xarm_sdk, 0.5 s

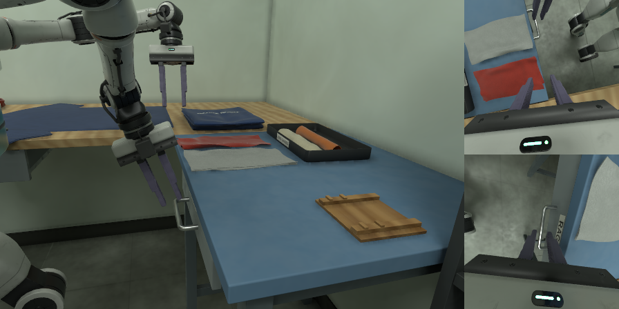R 470 -82 768, 34 -4 -94, 93 -11 34, 27. L 541 187 946, -3 -25 -97, -98 21 -2, 46. Base. Camera 354 -734 1087, 36 88 -31, 93 -37 3
right.set_servo_cartesian([469.9, -82.3, 767.5, 160.1, -0.1, 83.1])
right.set_gripper_position(182)
left.set_servo_cartesian([541.4, 186.5, 945.6, -178.8, -14.8, -102.4])
left.set_gripper_position(304)
base.move(0.0, 0.0, 0.0)

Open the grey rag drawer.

right.set_servo_cartesian([474.4, -82.7, 757.1, 160.0, -0.1, 83.0])
left.set_servo_cartesian([541.5, 187.7, 946.0, -179.0, -14.5, -101.2])
base.move(0.2, 0.0, 0.0)
